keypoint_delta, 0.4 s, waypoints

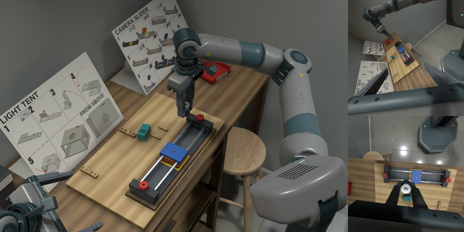R 40 955 1010, 1 100 1, -59 1 -81, 33. L -211 830 569, 41 62 67, 55 41 -72, 128. Base. Camera 1983, 0 70 72, 100 0 0

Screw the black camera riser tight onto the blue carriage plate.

R466571451468500477527499522 L500500500 B500500500
